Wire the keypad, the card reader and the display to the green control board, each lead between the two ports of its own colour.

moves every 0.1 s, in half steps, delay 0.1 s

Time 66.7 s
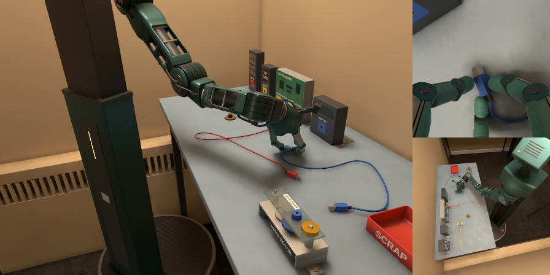C526 R558611452538589527447545428019t500482652i516509653m485509653e482562472

Rt500505500i499500500m501500500
Rt500505500
Rt500501500i498499499m502499499
Rt500502498i492496496m507496496
Rt500504497i490495495m510495495
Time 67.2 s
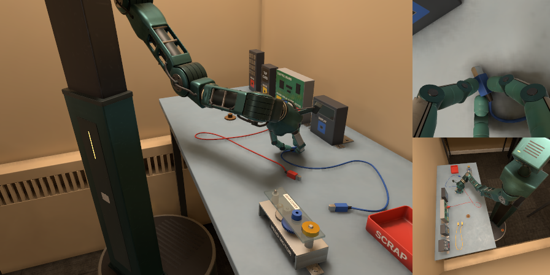C526 R558611452538589527447545428014t500487653i515508653m486508653e482562472

R500498500
R500494500t500505498i491495496m509495496
R500488500t500505498i489494495m510494495
R500476500
R500466500
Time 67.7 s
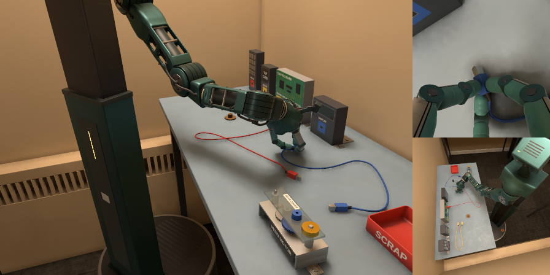C526 R558609452538589527447545428009t500491650i513508653m488507652e482562472

R500464500
R499470502
R499482502
hold
hold
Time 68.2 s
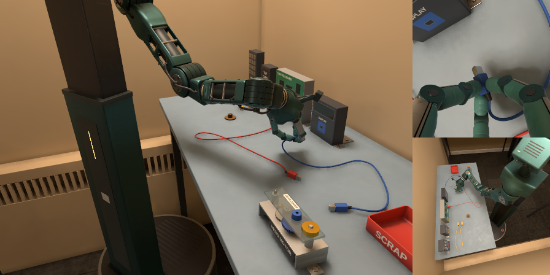C526 R558602452538589527447544428009t500491650i513508653m488507652e482562472

hold
R503500514494500499500
R504500531487500494500
R500498549479498492500
R496496559476498490500
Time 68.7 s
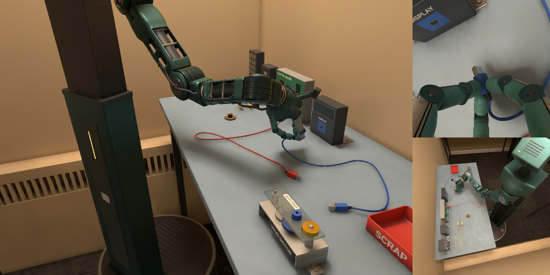C526 R558602457541589519449540424009t500491650i513508653m488507652e479568479

R492492570473500486500
R487490577470502484500
R484488579468504483500
R482488578467504484500
R482488578467504484500
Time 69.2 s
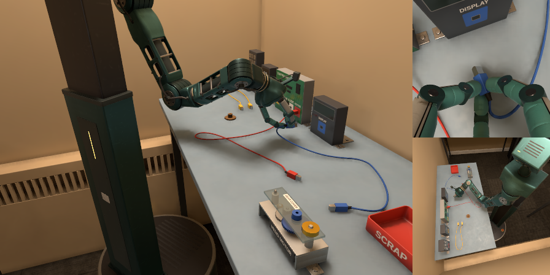C526 R556600474551586497452526416009t500491650i513508653m488507652e470580495

R485488578468502483500
R486490579468502483500
R488492580468502483500
R490496581468500483500
R492500580469498481500
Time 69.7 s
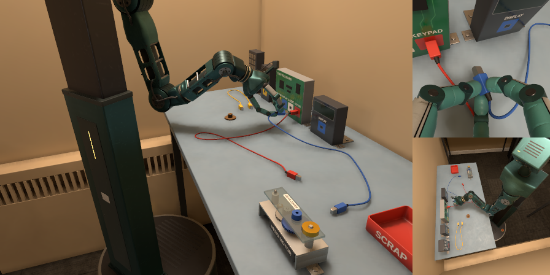C526 R552597494563573472452508413009t500491650i513508653m488507652e455588513

R494508578468498483500
R495514577468498483500
R498522574470498484500
R502528569470498484500
R504530561472496485500
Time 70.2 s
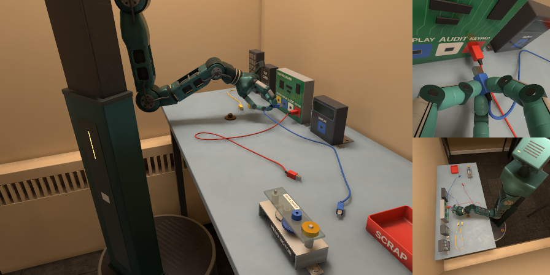C526 R552601515573549453453488413009t500491650i513508653m488507652e439589518

R506528555473494486500
R505524545480492487500
R503520537483492489500
R502514527488494493500
R501508522493494496500
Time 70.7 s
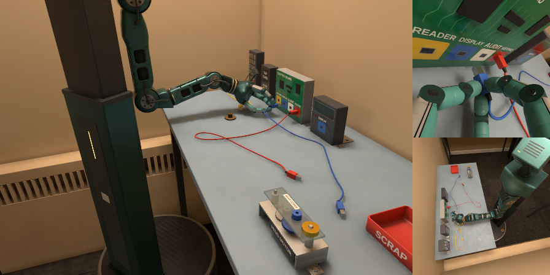C526 R553606526580533450456477413009t500491650i513508653m488507652e437589518

R500504512
hold
hold
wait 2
R510500504499502497500
R517502506500502496500
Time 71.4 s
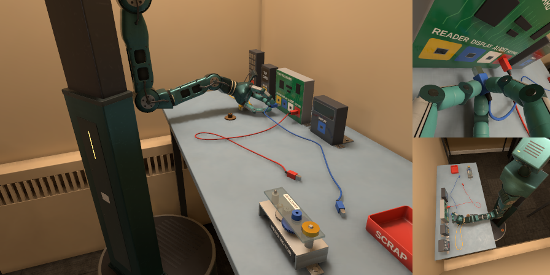C526 R553606528581531451457476413009t500491650i513508653m488507652e438589518

R519502507500502496500
R517500506
R516498505
R512500503
R512500503
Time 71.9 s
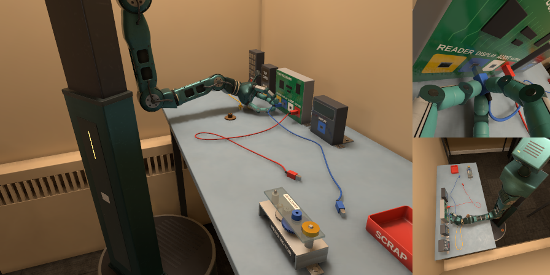C526 R558607530582529450455477414009t500491650i513508653m488507652e442589520

R510500504
R508498503
hold
hold
R511500502499500497500
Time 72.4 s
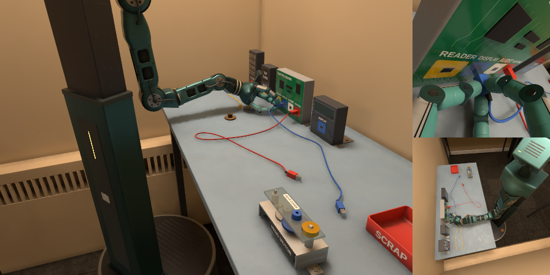C526 R559607530581529450455477414009t500492650i513508653m488507652e443589520

R512500503498502496500
R514500504
hold
R513498501
hold
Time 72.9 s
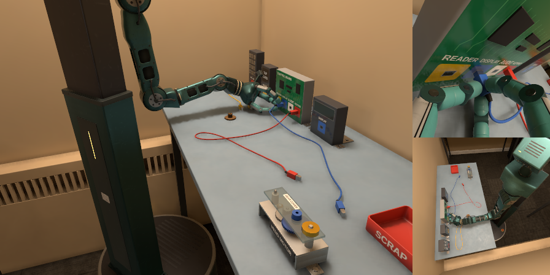C526 R560607530581528449454477414008t500492650i513507653m487507652e444589520

R509498501
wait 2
Rt500499500i493496496m507496496
R507498500t500493502i499500499m501500499
R504498500t500489503i504502500m496502500
R501500498t500489502i504503500m496502500
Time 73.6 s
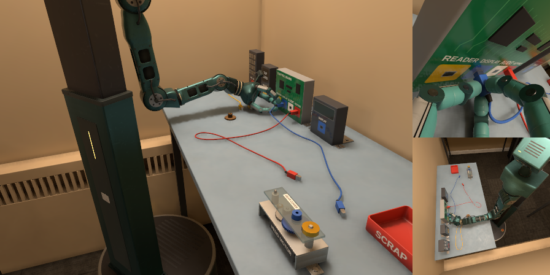C526 R560607530581528449454477414012t500488651i513508652m486508652e444589520

R492500497t500494501i504503500m497502500
R483500494499500502500i502501500
R475500491498502503500
R473502490497502505500t500503500i498499500m502499500
R478500493497502505500t500505500i496498500m504498500
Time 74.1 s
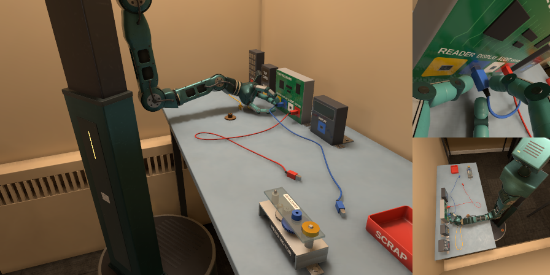C526 R557607529581529448454476415023t500480652i517510652m483510652e440589519

R487500494t500505500
R495500497499500502500t500505500i496498500m504498500
R498500499t500505500i496498500m504498500
Rt500505500i496498500m504498500
Rt500505500i496498500m505497500
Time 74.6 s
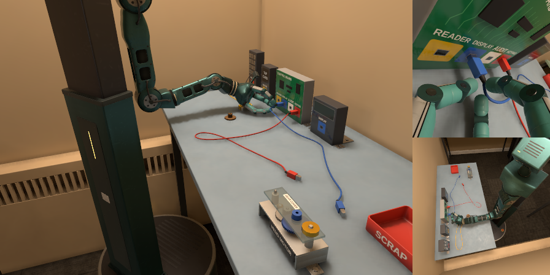C526 R554607528580530447454473415011t500488653i512507652m487508653e439589518

Rt500505500i496498500m506497499
Rt500505500i496498500m507496499
R510500504t500505500i499500500m507496499
R519500507t500505500m507496499
R526498511500500500500t500506499m508495498
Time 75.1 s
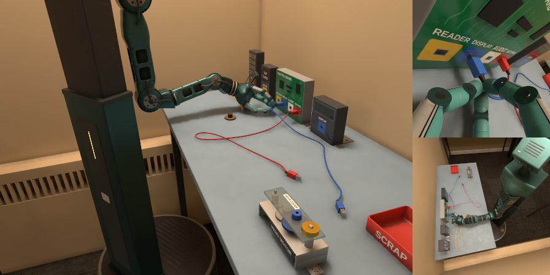C526 R554607528579530447454473415001t500495653i509505653m490506655e440589519

R531496515t500503498i496498499m507496496
R536498518t500507496i490494496m512493493
R542498519t500511494i486492493m517490489
R544498516t500513493i485491492m519489488
R542496516
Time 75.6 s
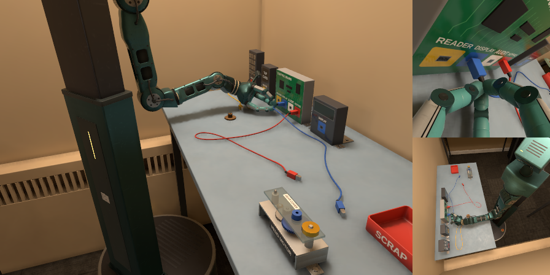C526 R556607529578530446452473416000t500496653i508505652m492505655e443589520

R536496518m518490488
R530494516t500512493
R522494514t500506495i490494494m512493491
R516496512t500501498i494497498m507496496
R513496510t500491499i503502500m497502498
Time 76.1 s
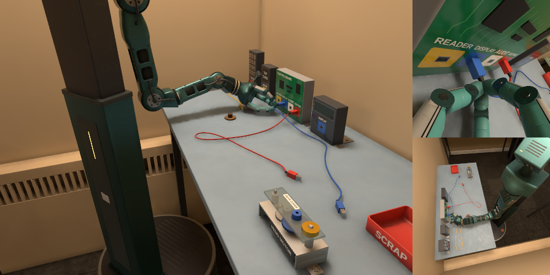C526 R556607528578530446452473416000t500496652i508505652m492504654e442589520

R511496509t500484500i509505500m490505498
R508496510t500481500i514508500m486508498
R497498508t500483502i513507501m489507498
R485494509t500494501i505503501m494503500
R475492513t500501501m500500501
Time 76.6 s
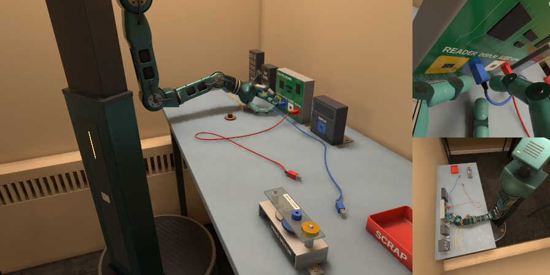C526 R557606530580530447454473415029t500477652i520511652m480511652e442589520

R473490516i498499500
R477492518
R485494512
R495498504
hold
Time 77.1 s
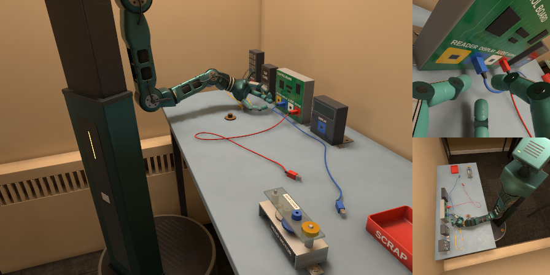C526 R551604534580530447454473415029t500478653i520511652m480512653e439589519

hold
R500496500
R500486500e500486500
R500470500e500468500
R500456500e500456500
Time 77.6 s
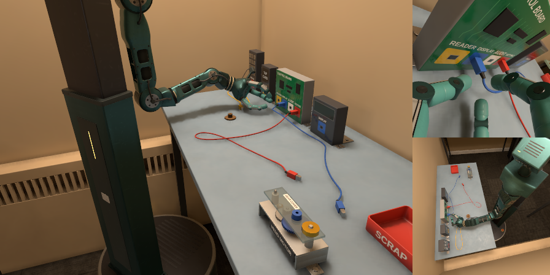C526 R551603534580530447454473415029t500478653i520511652m480512653e439589519

R500448500e502456501
R500448500e502458501
R500454500e502458501
R500456500e500458500
R500458500e500458500
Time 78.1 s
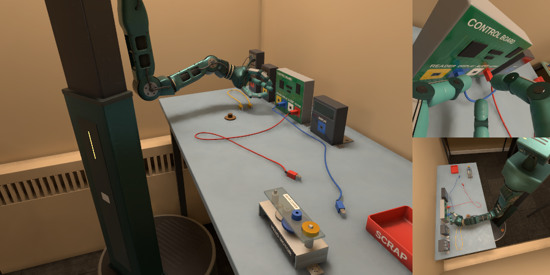C526 R551589534580530447454473415029t500478653i520511652m480512653e439575519

R500460500e500458500
R500460500e500458500
R500460500e500458500
R500466500e500458500
R500478500e498464499
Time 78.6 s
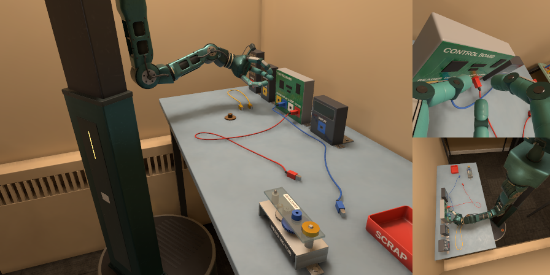C526 R551579534580530447454473415029t500478653i520511652m480512653e439566519

hold
hold
hold
hold
hold
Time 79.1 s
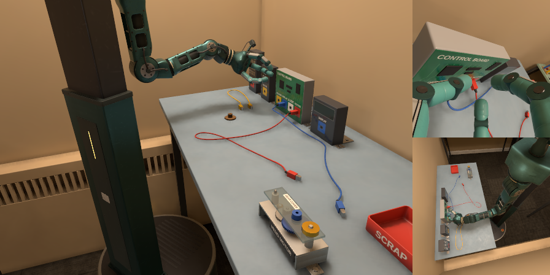C526 R551577534580530447454473415029t500478653i520511652m480511653e439562519

R494506506504504505500t500498500i502501500m499501500
R485514512510508511500
R477522518512512515500
R473526521514516518500
R471530527518520521500
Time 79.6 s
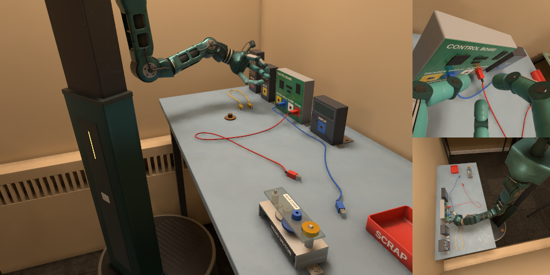C526 R547581537572542444450476417032t500476653i521512652m479512653e441562520

R469532530518522523500
R468534532518524523500
R468534532518524523500
R470534533518524523500
R467534534518524523500
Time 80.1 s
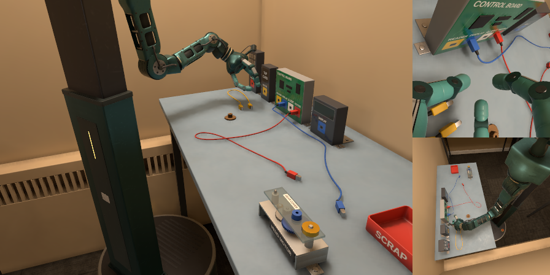C526 R539590544551562440439477424032t500476653i521512652m479512653e447561524

R467534534518524523500
R467534531518524523500
R469532528518524521500
R471530527516522519500
R476524523514518516500
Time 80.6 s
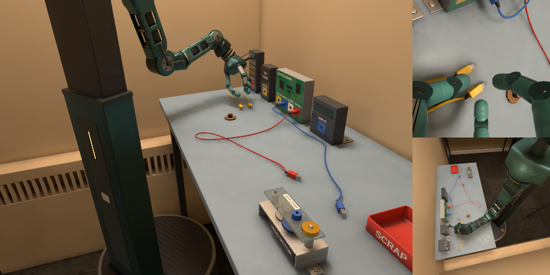C526 R529600553522580444427476436032t500476653i521512652m479512653e454560532

R481518519510514514500
R486514515508510510500
R491508511505508508500
R495504504502504504500
R499500502
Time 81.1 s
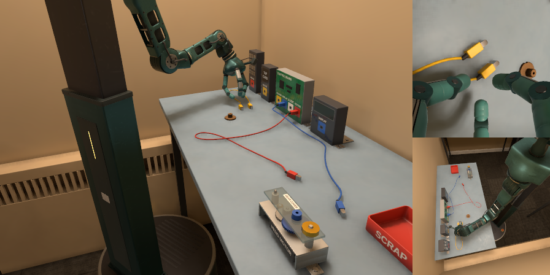C526 R525604557510585448424473441032t500476653i521512652m479512653e456559534

R500500500
hold
R499502497t500502500i498499500m502499500
R503506483t500505498i495497498m505497498
R507512466t500502500i498499500m501499500
R509516456
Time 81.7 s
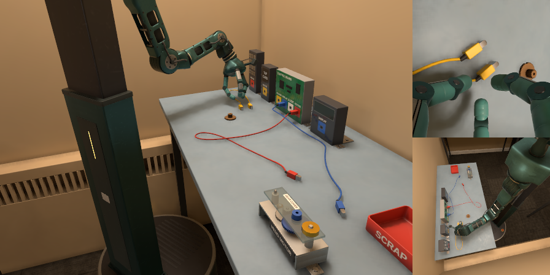C526 R526604555511585448424474441026t500479652i519511652m482511652e456559533

R507518455
R506522468t500499500
R502526482
R501522494
R501518498
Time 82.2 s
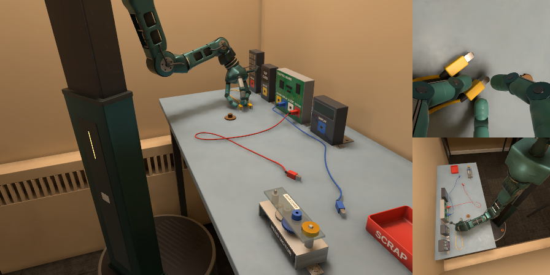C526 R527611547510585448424473441028t500478653i519511652m481511652e453560528

hold
hold
Rt500501501i498499500m502499500
Rt500504500i496498500m504498500
hold
Rt500504500i496498500m504498500
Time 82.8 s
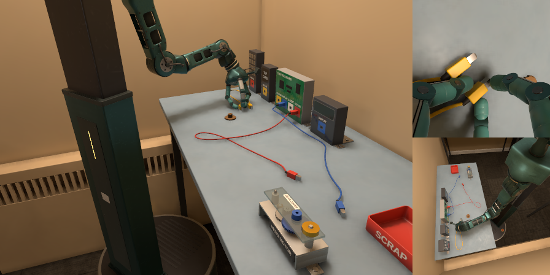C526 R527612547511585448424474441022t500482652i517510652m483510652e453560528

Rt500504501i496498500m504498500
Ri496498500m504498500
Rt500499500i496497500m501500500
R500502500i496497500
Rt500504499i496498498m505497498
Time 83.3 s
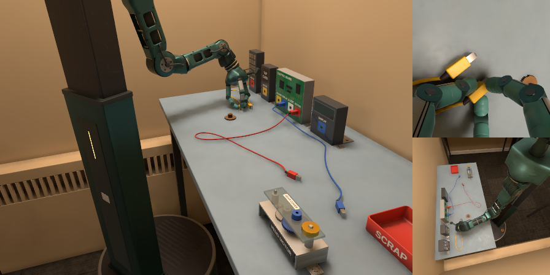C526 R527612547511585448424474441014t500485653i513507653m486508653e453560528

Rt500508498i493496496m509495496
Ri493496495
R499496502t500507497i492495496
R499488502t500507496i492496496m510495495
R500476500t500509496m511494494
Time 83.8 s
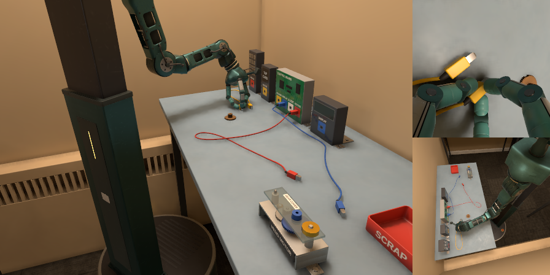C526 R527611547510585448424473441009t500486653i508505650m487508653e453560528

R502466501t500509495m513493493
R500464500t500510495i495497497m514492492
R500470500t500511494i494497496m514491491
R500482500t500512494i493496496m515491491
Rt500513493i492496495m516490490
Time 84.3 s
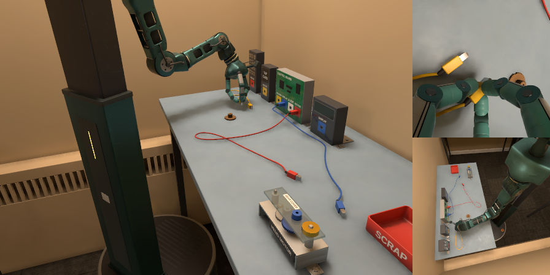C526 R527604547511585448424474441008t500487652i508505650m487507652e454560529

hold
hold
R495500497500488500500i492496496m516489490
R489502495501476503500
R482502491501464503500i493497497m516489490
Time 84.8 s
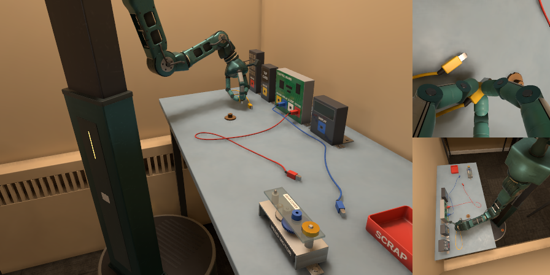C526 R527603547512585448426473439008t500487652i508505650m487507652e453560528

R479500492501458503500m516489490
R475502491501450503500i493497496m516489489
R475502491500444500500i493497496m516489489
R474502489500442500500t499513493i493497496m516489489
R471500489499442502500t499513493i494498497m516489490
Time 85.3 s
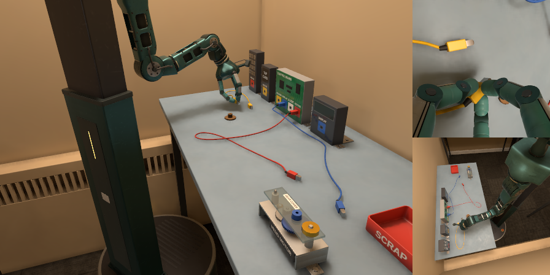C526 R522604545530585457456472414008t500487652i508504651m487507652e442562520

R471502489501442503500t499514492i493497496m517488489
R471504489501442503500t499516491i491496495m519487487
R471504489500442500500t499517490i489495493m521485485
R469504490500442500500t499518490i488494493m522485485
R469504490500442500500t499518489i488495493m521485484
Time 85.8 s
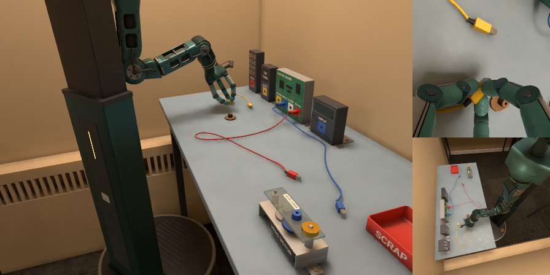C526 R514604543546586478505472404007t500487652i508504650m488507652e428561514

R470504491500442500500t499518490i488495494m521485485
R472504492500440500500t499518490i488495494m521485485
R473504490501442498500t499518490i489495494m521485485
R475504491501446498500t499518490i489495493m521484485
R478506493501452498500t499518490i489496494m521484485
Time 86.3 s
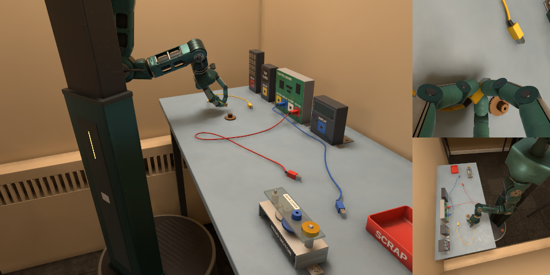C526 R506605541552585508557473422007t500487652i507504651m488507652e421560517

R489508498501462498500t499518490i489496494m521484485
R502512504502472501500t499516491i493498496m518486487
R519516512502484501500t499513493i496499498m515487490
R531518515500494500500t499514493i496499498m515487490
R528516512t499514493i495499498m516486489
